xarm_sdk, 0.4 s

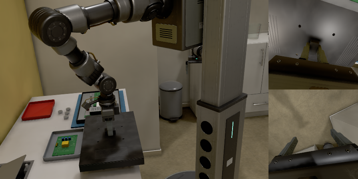R 424 -503 25, 0 0 -100, 74 68 0, 110. L 106 450 86, 0 0 -100, 84 -55 0, 23. Base. Camera -717 955 645, 73 -57 -37, -63 -77 -6
right.set_servo_cartesian([424.0, -502.7, 24.9, 180.0, 0.0, 132.5])
right.set_gripper_position(850)
left.set_servo_cartesian([105.7, 450.4, 85.6, -179.9, 0.3, 56.9])
left.set_gripper_position(181)
base.move(0.0, 0.0, 0.0)

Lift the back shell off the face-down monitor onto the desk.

right.set_servo_cartesian([424.7, -502.8, 24.4, 180.0, 0.0, 132.5])
left.set_servo_cartesian([105.3, 449.3, 46.8, -179.8, 0.4, 56.8])
left.set_gripper_position(3)
